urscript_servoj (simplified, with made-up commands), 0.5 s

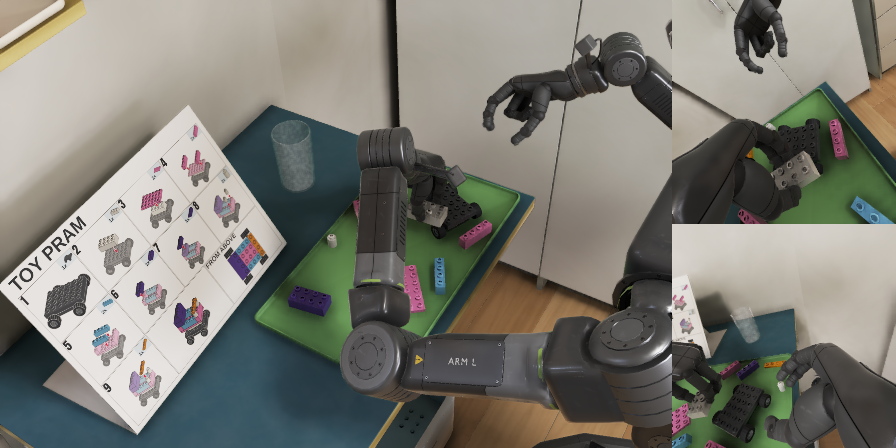R joints 2 41 19 133 65 -72 55, 411 -249 133, 20 74 -64, 97 -25 0, 44, tips 15 17 124, 24 76 125, 6 77 125, -10 40 66, -21 39 59. L joints 65 12 -54 91 72 -81 -21, 458 -65 81, 0 1 -100, -9 100 1, 26, tips 16 -25 124, 24 -66 125, 7 -66 125, -10 -43 56, -22 -42 51. Torso joints 264. Base. Camera -26 767 1034, 44 -54 -71, -82 -57 -8
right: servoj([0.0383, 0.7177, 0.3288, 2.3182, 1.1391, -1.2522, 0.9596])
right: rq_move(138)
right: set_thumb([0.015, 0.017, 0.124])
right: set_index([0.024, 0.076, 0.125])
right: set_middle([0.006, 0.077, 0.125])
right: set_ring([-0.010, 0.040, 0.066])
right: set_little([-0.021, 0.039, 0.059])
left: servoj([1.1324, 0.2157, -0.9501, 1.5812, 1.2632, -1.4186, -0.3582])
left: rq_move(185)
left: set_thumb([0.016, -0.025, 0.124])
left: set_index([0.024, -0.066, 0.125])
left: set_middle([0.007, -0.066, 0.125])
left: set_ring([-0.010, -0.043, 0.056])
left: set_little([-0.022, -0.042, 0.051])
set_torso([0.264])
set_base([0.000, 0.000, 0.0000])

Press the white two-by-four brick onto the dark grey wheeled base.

right: servoj([0.0399, 0.7176, 0.3267, 2.3193, 1.1374, -1.2525, 0.9612])
right: rq_move(137)
right: set_ring([-0.010, 0.041, 0.066])
left: servoj([1.2132, 0.0096, -0.9835, 1.2697, 1.4117, -1.4757, -0.7678])
left: rq_move(224)
left: set_thumb([0.017, -0.044, 0.118])
left: set_index([0.023, -0.057, 0.123])
left: set_middle([0.006, -0.057, 0.121])
set_base([0.000, 0.000, 0.0001])
